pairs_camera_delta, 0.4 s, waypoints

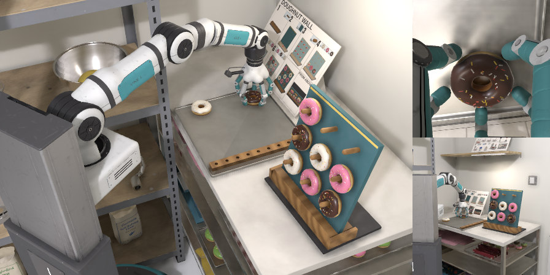R 179 -157 1866, 3 75 66, 68 -50 54, 82, tips 0 -48 147, 47 -15 146, 29 40 147, -29 40 147, -47 -15 147. Base. Camera 1146, -3 -75 -66

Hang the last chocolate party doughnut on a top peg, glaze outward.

position x=+0 y=+0 z=+0 grip=-25 thumb thumb_x=+0 thumb_y=+9 thumb_z=+0 index index_x=-7 index_y=+2 index_z=+0 middle middle_x=-5 middle_y=-6 middle_z=+0 ring ring_x=+5 ring_y=-6 ring_z=+0 little little_x=+8 little_y=+2 little_z=+0 | base forward=+0 left=+0 turn_left=+0.0
